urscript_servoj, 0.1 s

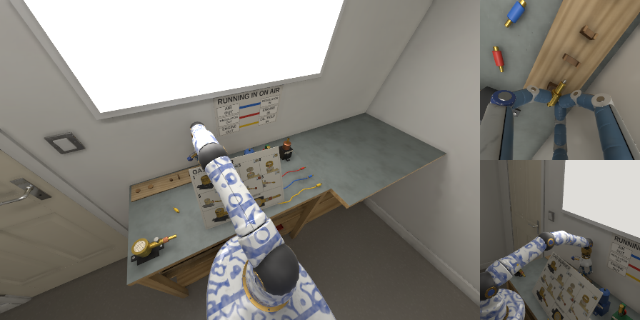R joints -10 66 -17 48 17 65 -4, 705 32 59, 5 0 -100, 100 -1 5, 8, tips 0 -22 134, 6 4 133, -5 4 134. Torso joints 583. Base. Camera 14 117 759, 64 -29 -71, -42 -91 0
servoj([-0.1675, 1.1495, -0.2942, 0.8370, 0.2933, 1.1346, -0.0632])
rq_move(241)
set_thumb([0.000, -0.022, 0.134])
set_index([0.006, 0.004, 0.133])
set_middle([-0.005, 0.004, 0.134])
set_torso([0.583])
set_base([0.000, 0.000, 0.0000])

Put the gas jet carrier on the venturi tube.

servoj([-0.2329, 1.0789, -0.2922, 0.9699, 0.2931, 1.0537, -0.0317])
rq_move(255)
set_thumb([0.000, -0.011, 0.128])
set_index([-0.006, -0.004, 0.124])
set_middle([0.007, -0.004, 0.123])
set_base([0.000, 0.000, 0.0006])
